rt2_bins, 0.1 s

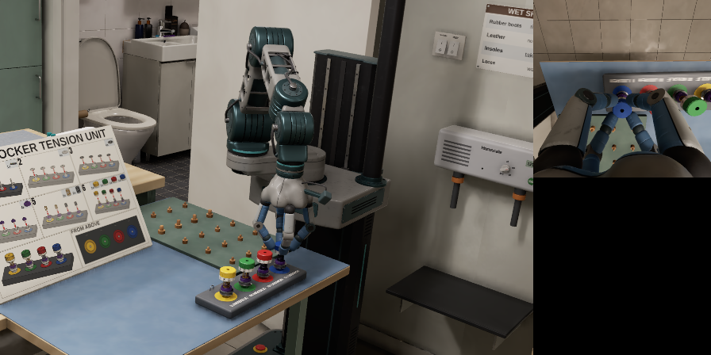R 476 236 86, 0 0 -100, 68 -73 0, 27, tips 0 -22 157, 22 0 158, 0 23 157, -23 0 157. Base. Camera 1753 1059 722, -78 -54 -31, -59 80 9

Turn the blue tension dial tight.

0 128 128 128 128 128 87 236 128 128 128 128 128 128 128 128 128 128 128 128 128 128 128
